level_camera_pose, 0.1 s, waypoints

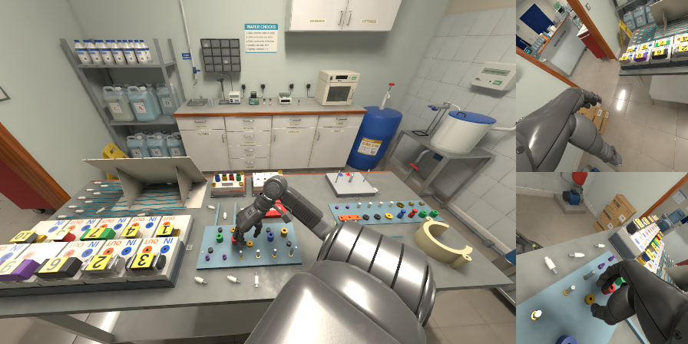R -31 568 350, 0 100 0, -90 0 -44, 32, tips 15 23 124, 23 70 126, 6 71 125, -10 40 66, -22 39 59. L -550 154 -295, 0 100 0, 75 0 -67, 96, tips 15 12 123, 21 -106 124, 4 -106 125, -13 -107 122, -28 -104 102. Base. Head -48 38. Camera 640, 0 61 79, 100 0 0
R492642338500600500410500456032t500500500i500500500m500500500r500500500l500500500 L363538176500600500575500433096t500500500i500500500m500500500r500500500l500500500 B500500500 E500500

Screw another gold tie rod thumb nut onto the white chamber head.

R492643338500600501410500457032t500500501l500500499 E501499
